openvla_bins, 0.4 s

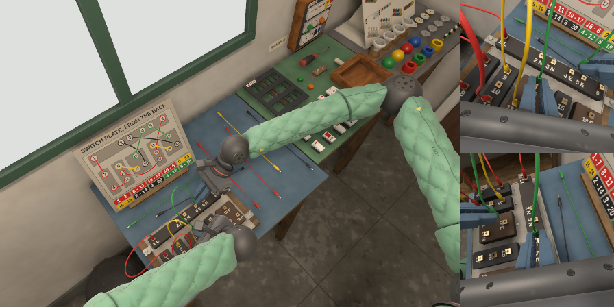R -104 142 1004, -57 74 37, -62 -68 40, 7. L -102 230 951, -61 4 79, 53 -72 44, 7. Base. Camera 1028, 2 -52 -86

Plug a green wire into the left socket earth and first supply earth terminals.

128 130 130 128 128 128 1 128 129 131 128 128 128 0 128 128 128
